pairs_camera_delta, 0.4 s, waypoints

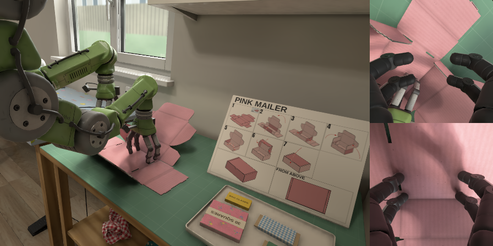R -161 118 822, -9 93 34, -78 -28 55, 80, tips 18 -48 147, 18 48 147, -18 48 146, -18 -48 147. L -305 -17 871, -5 92 38, 2 -38 93, 48, tips 19 32 131, 18 -32 130, -18 -32 131, -18 32 130. Base. Camera 417, 9 -94 -33

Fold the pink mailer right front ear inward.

R: position x=-3 y=+15 z=+0 rotation rx=-1.0 ry=-0.5 rz=-0.2 grip=+3 thumb thumb_x=+0 thumb_y=-1 thumb_z=+0 index index_x=+0 index_y=+3 index_z=+1 middle middle_x=+0 middle_y=+0 middle_z=+0 ring ring_x=+0 ring_y=-2 ring_z=+0 | L: position x=+4 y=+3 z=-12 rotation rx=+8.5 ry=-27.2 rz=-6.9 grip=-1 thumb thumb_x=+0 thumb_y=+0 thumb_z=+0 index index_x=+0 index_y=+0 index_z=+0 middle middle_x=+0 middle_y=+0 middle_z=+0 ring ring_x=+0 ring_y=+0 ring_z=+0 | base forward=+0 left=+1 turn_left=+0.0
